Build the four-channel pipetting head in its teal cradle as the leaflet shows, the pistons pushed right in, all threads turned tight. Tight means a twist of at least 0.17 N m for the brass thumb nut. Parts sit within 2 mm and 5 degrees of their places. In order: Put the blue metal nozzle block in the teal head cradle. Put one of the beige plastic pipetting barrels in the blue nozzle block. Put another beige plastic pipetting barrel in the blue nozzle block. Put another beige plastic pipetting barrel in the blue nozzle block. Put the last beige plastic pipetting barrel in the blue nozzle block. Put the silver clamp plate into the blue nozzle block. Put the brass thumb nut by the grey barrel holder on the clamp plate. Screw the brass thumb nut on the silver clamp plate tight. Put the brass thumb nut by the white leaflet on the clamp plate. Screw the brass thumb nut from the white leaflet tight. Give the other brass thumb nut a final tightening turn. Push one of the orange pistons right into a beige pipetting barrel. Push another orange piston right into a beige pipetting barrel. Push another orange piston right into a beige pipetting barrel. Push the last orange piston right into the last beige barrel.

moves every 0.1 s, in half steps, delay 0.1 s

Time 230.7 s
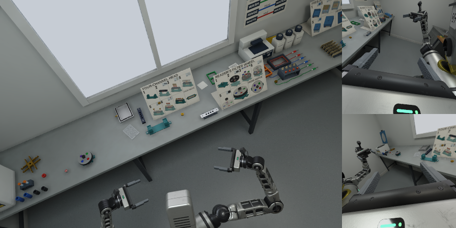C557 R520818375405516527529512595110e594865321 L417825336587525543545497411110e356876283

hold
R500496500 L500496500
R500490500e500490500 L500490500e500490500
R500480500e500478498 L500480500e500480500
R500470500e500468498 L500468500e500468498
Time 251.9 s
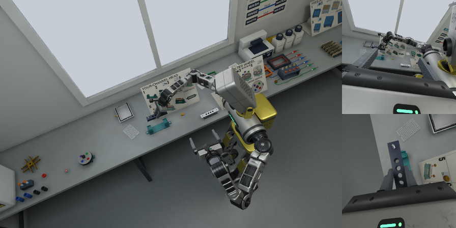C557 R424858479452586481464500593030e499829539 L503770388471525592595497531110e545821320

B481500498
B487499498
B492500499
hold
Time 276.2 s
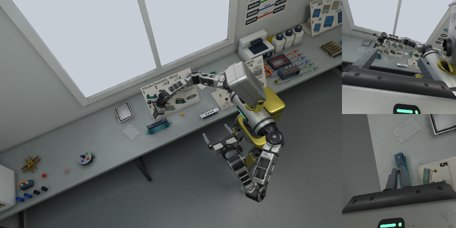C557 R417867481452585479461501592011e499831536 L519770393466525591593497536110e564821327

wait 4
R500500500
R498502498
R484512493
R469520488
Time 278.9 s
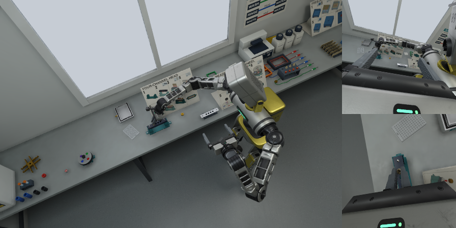C557 R410883478451585479461500592011e497837529 L518770393466525591593497536110e564821327

R500522500
R500524500
R500518500
R500510500
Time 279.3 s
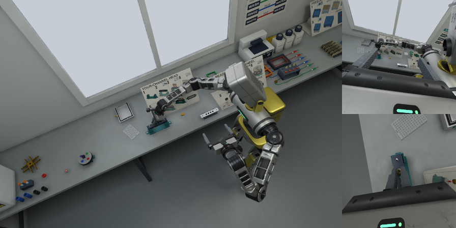C557 R410887478452585479461501592011e498838528 L518770393466525591593497536110e564821327

R500504500500500500512
hold
hold
hold
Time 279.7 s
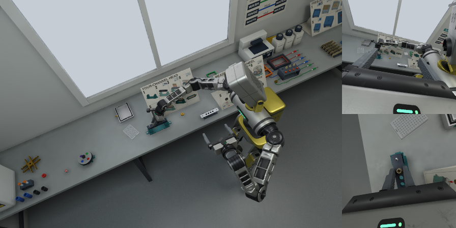C557 R410888478452585479461501592023e498839528 L519770393466525591593497536110e564821327

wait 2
R502466502
R506432501
R517408503
R528404506
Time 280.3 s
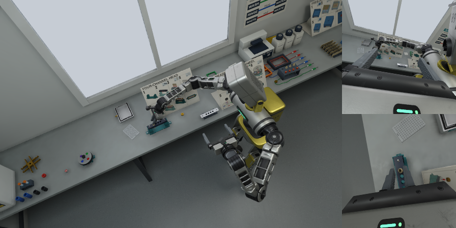C557 R411878478451585479461501592023e498836529 L519770393466525591593497536110e564821327

R533402510
R537404509
R540404506
R540404508502500500500
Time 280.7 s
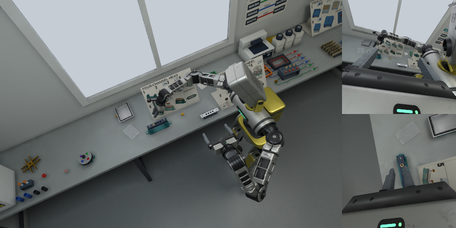C557 R419857480451585479461500592023e499829536 L519770393466525591593497536110e564821327

R540404508
R540406508
R540410508
R538414508
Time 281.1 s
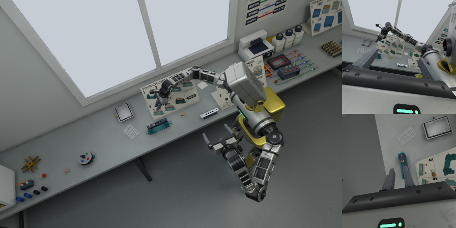C557 R428837482451585480461499592023e499822540 L519770393466525591593497536110e564821327

R532434508
R524456505
R513478501
hold
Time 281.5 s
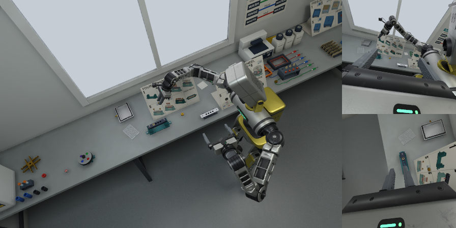C557 R434824483451585480461500592023e499817540 L519770393466525591593497536110e564821327

R500500500
R500502500
hold
B499500496
B498500491
B496500484
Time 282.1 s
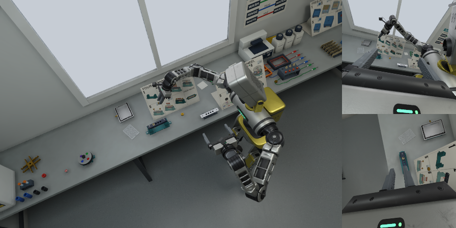C557 R434824483451585480462500592023e499817541 L518770393466525591593497535110e564821328

B494500477
R500500502 B492500470
L500500502 B490500464
R500500502 B488501458
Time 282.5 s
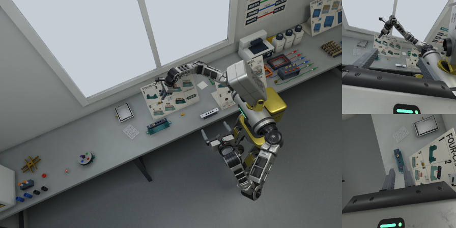C557 R439824494450585483468500595023e508817547 L517770399472525593596497529110e558821330

B487501452
B486501446
R500500502 B485501441
L498500502 B483501437
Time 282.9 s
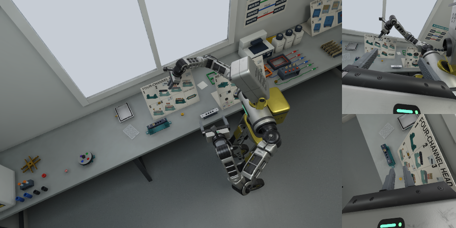C557 R453824517448585491481500598023e528817560 L516770411486525596599497515110e547821338

B482501433
B481501428
B481501424
R502500500 B480501422
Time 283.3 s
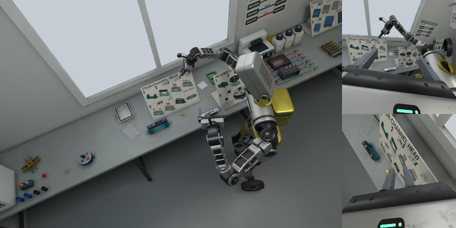C557 R477824546447585501501500600023e560817572 L518770429505525597600497495110e533821351

B479502420
B478502418
R500498500 B477502416
B477502415
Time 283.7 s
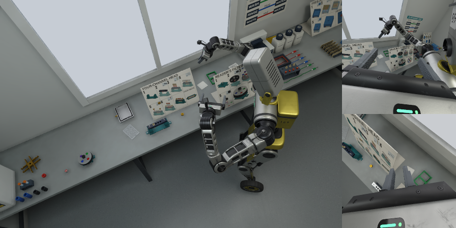C557 R513824572449585514525500597023e599817578 L524770450528525593596497471110e521821370

B478502414
B478501415
B478501416
B478502417
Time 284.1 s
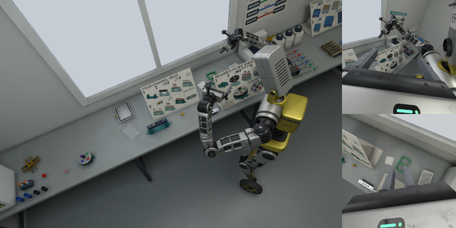C557 R556824591454585526549500587023e642817574 L536770469551525582585497448110e512821392

B479502418
L500500498 B479502421
B480501424
B481501428
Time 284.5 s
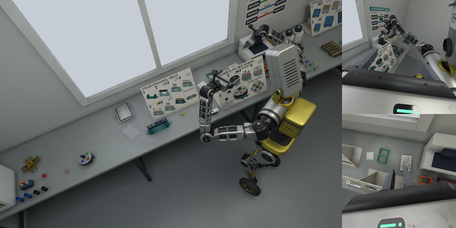C557 R601824597462585536569500572023e680817560 L552770484570525567570497429110e510821416

B482501432
B483501436
B484501440
B486501445
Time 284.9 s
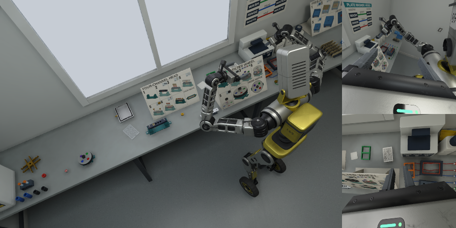C557 R640824594470585544582500557023e709817541 L568770493582525551554497416110e513821435

R498500500 B487501451
L498500498 B489500457
B490500463
R498500500 B492500469
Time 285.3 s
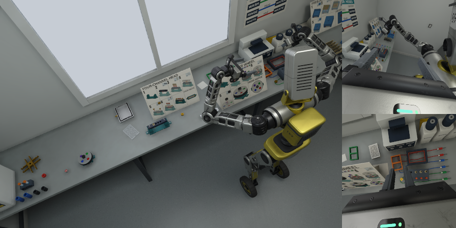C557 R666824586477585548590500543023e727817524 L581770497589525538540497409110e517821448

B493500475
L498500500 B495500482
R498502500 L498500500 B497500489
hold
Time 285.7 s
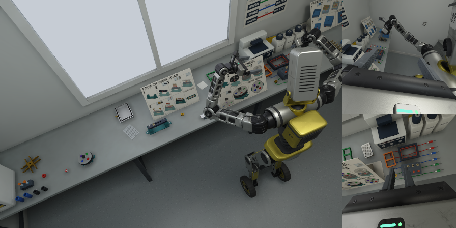C557 R680823581481585549593500536023e735817514 L587770499592525531533497406110e521821455

hold
hold
hold
hold
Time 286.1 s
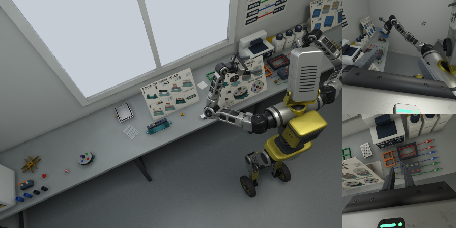C557 R681824580482585549593500536023e736817514 L588770499592525531532497405110e521821456

R504532507500510500500
R507564515500520500503
R511586522500524500500
R511594524500528500500
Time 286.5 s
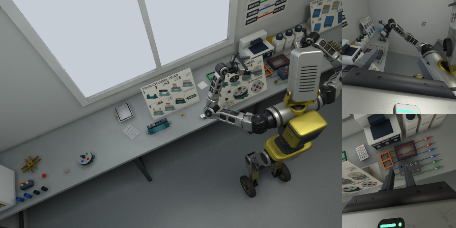C557 R682833582486585551596500527026e737819512 L588770499592525531532497405110e521821456

R511598524500530500500
R509598525500528500500
R511598522500528500500
R510598518500530500500
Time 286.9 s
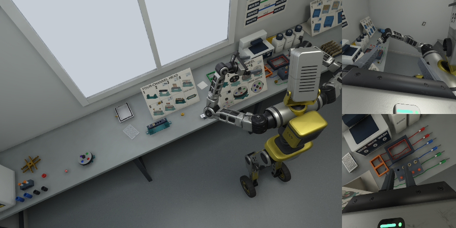C557 R684854588497585552600500506026e736825511 L588770499592525531533497405110e521821456

R507596513500528500500
R506590511500526500500
R506570507500520500500
R505548503500514500500
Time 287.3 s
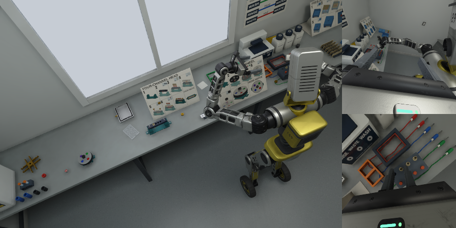C557 R685872591507585552599500487026e733833511 L588770499592525531533497405110e521821456

R502524500500508500500
hold
R500500500
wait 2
R501518506
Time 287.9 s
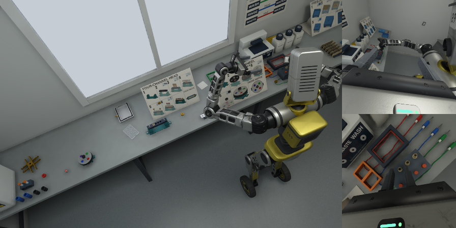C557 R686878591510585551598500481026e731835511 L588770499592525531532497405110e521821456

R500536510
R500542508
R499536506
R500530502
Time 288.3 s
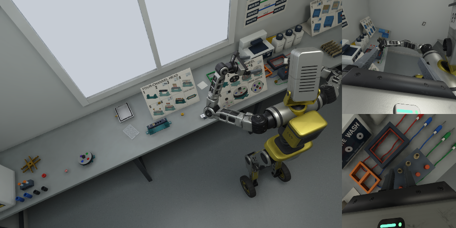C557 R686884592510585551598500481026e729837511 L588770499592525531532497405110e521821456

R500524500
R500514500
hold
hold
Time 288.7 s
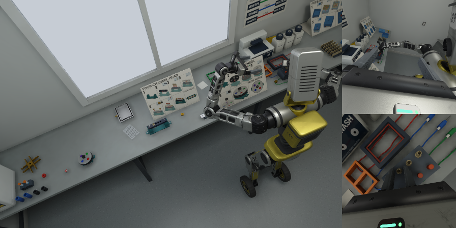C557 R686890593510585551598500481026e729839511 L588770499592525531532497405110e521821456

hold
R500498500500498500474
hold
R500500500
hold
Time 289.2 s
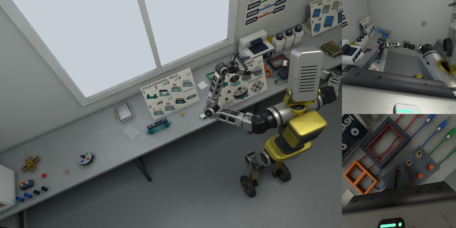C557 R686889593510585551598500481011e729839511 L588770499592525531532497405110e521821456

hold
hold
R500486500500488500500
R498472500500474500500
R500466500500470502500
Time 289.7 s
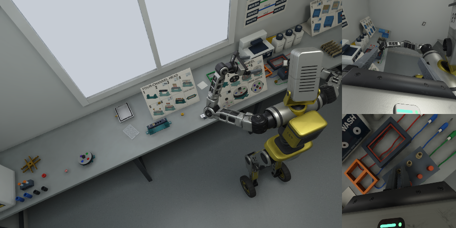C557 R686888593507585552599500487011e730839511 L588770499592525531532497405110e521821456

R500464500500474502500
R500448500500484500500
R498426500
R498408500498496500500
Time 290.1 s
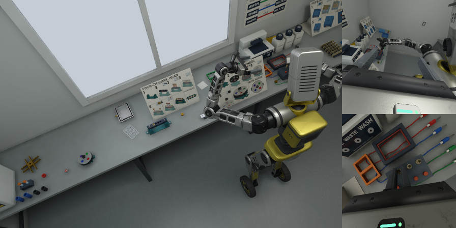C557 R686878593498585552600500503011e734834509 L588770499592525531532497405110e521821456

R500396500498492500500
R498390500500488500500
R498390500500486500500
R498388500500484500500
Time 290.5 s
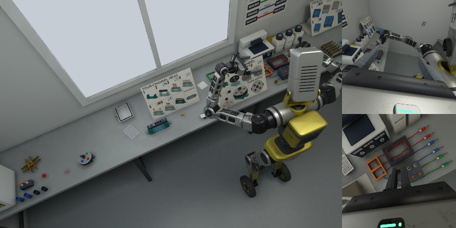C557 R685855593494585552600501510011e735827512 L588770499592525531532497405110e521821456

R498388500500484500500
R498390500500484500500
R498390500500484500500
R498392500500484500500
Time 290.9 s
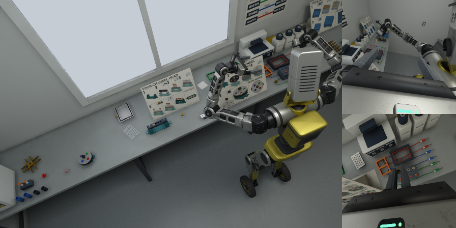C557 R685831593488586550598501522011e733820516 L588770499592525531532497405110e521821456

R498398500500486500500
R498418500500488500500
R498444498500492500500
R498472500500496500500
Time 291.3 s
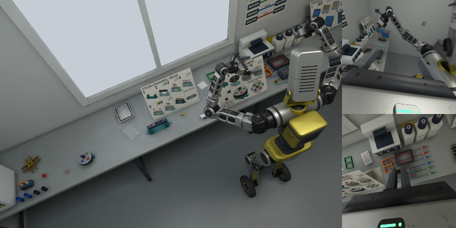C557 R685811593483586549595501532011e727812521 L588770499592525531532497405110e521821456

hold
hold
hold
R502500500
hold
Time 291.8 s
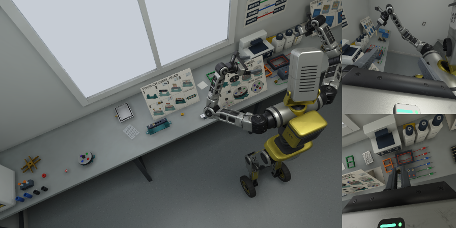C557 R685809593483586549595501533011e725810522 L588770499592525531532497405110e521821456

B501500502
B502500506
B503500512
B505500519
B507500527
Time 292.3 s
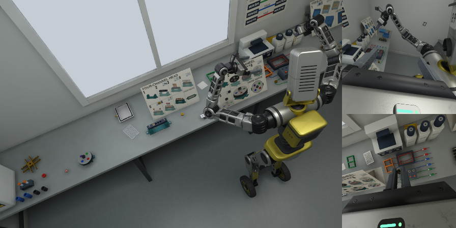C557 R683809594482586548594501534011e724810524 L587770499591525532534497406110e520821454

R496500501 L498500500 B509500533
B510501539
R498500500 B512501545
B513501551
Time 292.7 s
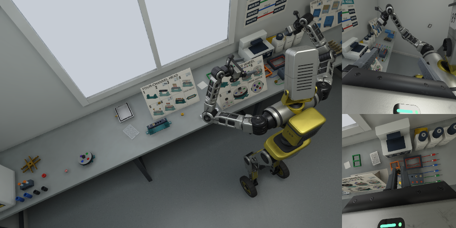C557 R664809601477586546590501543011e712810535 L578770497588525541543497410110e516821446

B515500556
R498500500 B516501561
R498500500502498500500 B518501565
L498500498 B519501569
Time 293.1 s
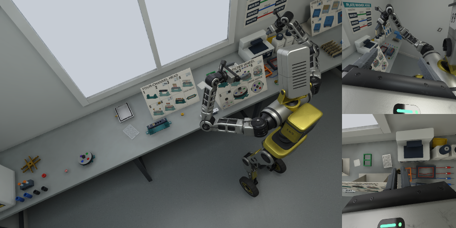C557 R632809608470586542582501557011e690810551 L565770491580525555557497418110e512821431

R500500500500500500500 B519501573
R500500500 B520502577
B521502580
B522502582
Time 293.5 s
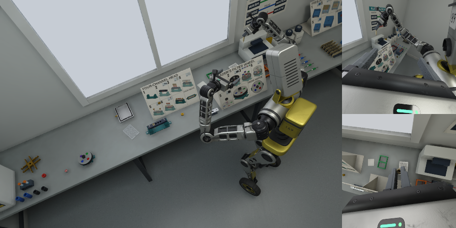C557 R588809609461586534567501574011e658810567 L548770481566525571574497433110e510821410

B522501583
B522501584
B522502585
R500500498 B523502586
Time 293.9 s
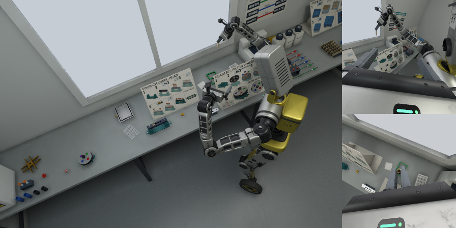C557 R540809599454586524547501588011e618810575 L533770465546525585588497453110e514821387

B523502585
B522502584
L502500500 B521502582
B521501581
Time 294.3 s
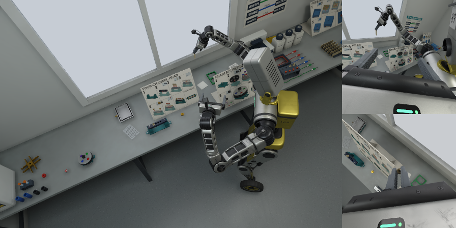C557 R494809576450586511523501597011e576810573 L522770445523525594597497477110e523821365

B521501578
B520501575
B519502571
B518501567
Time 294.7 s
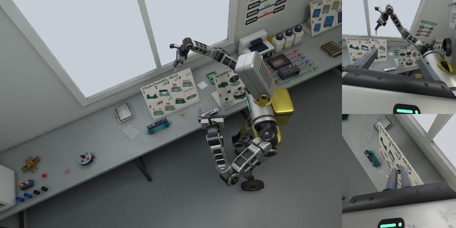C557 R463809550448586501502501600011e539810562 L517770427503525597600497498110e537821347

B517501563
R500500502 B515501558
B514501553
R502498502 B512500547
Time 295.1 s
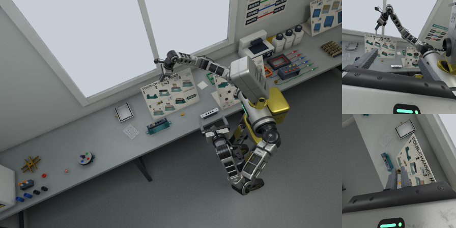C557 R436809516449586489480500598011e512810547 L516770408482525595598497520110e550821335

B511500541
L498500502 B509500535
B508501529
B506500523
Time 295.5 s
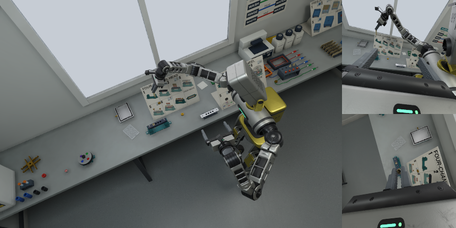C557 R425809494451586483468500595011e495810535 L518770396470525592595497532110e561821329

R500500502 B504500516
R501500504 L501500504 B502500509
hold
hold
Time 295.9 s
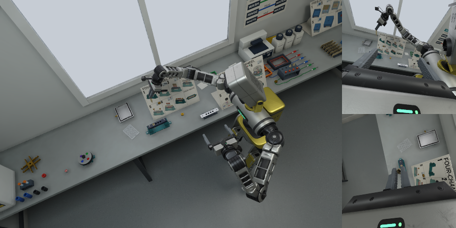C557 R421809485452586480463500593011e489810529 L519770392465525590593497537110e565821327

hold
hold
hold
R501534496
R501570494
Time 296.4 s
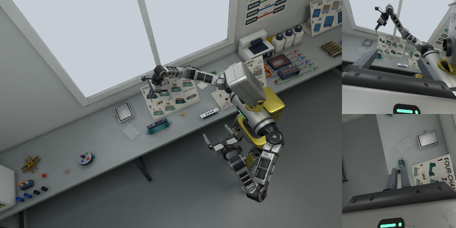C557 R421809485452585480463501593011e490810529 L519770392465525590593497537110e565821327

R499594494500498500500
R499600494
R501604496
R501604496
